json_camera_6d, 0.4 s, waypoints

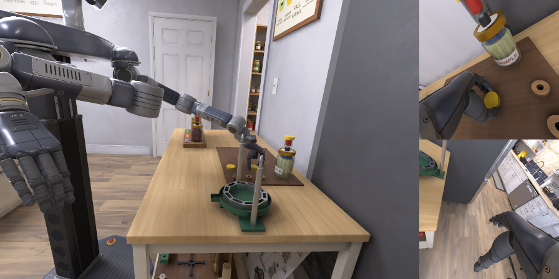R -290 87 352, -5 96 28, 87 18 -46, 96, tips 15 -12 123, 21 106 124, 4 106 125, -13 107 122, -28 104 102. L 219 130 960, -5 96 28, -93 6 -37, 36, tips 15 -19 124, 24 -71 125, 6 -71 125, -10 -40 65, -21 -39 59. Base. Camera 406, 5 -96 -28
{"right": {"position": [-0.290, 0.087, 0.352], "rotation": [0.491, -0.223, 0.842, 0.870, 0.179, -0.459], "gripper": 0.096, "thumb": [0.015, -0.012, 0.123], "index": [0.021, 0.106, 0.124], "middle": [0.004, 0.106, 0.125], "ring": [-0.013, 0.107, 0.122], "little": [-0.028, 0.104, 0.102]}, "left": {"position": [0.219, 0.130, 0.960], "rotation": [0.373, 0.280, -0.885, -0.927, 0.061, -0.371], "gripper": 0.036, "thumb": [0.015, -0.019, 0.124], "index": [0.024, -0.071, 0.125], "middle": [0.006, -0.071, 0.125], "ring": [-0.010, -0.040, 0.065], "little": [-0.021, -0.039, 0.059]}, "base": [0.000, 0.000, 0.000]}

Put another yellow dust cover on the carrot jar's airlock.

{"right": {"position": [-0.289, 0.087, 0.352], "rotation": [0.491, -0.222, 0.843, 0.870, 0.179, -0.459], "gripper": 0.096, "thumb": [0.015, -0.012, 0.123], "index": [0.021, 0.106, 0.124], "middle": [0.004, 0.106, 0.125], "ring": [-0.013, 0.107, 0.122], "little": [-0.028, 0.104, 0.102]}, "left": {"position": [0.211, 0.083, 0.962], "rotation": [0.412, 0.278, -0.868, -0.910, 0.072, -0.409], "gripper": 0.019, "thumb": [0.016, -0.041, 0.119], "index": [0.023, -0.059, 0.122], "middle": [0.006, -0.058, 0.121], "ring": [-0.010, -0.040, 0.060], "little": [-0.020, -0.039, 0.056]}, "base": [0.000, 0.000, 0.000]}
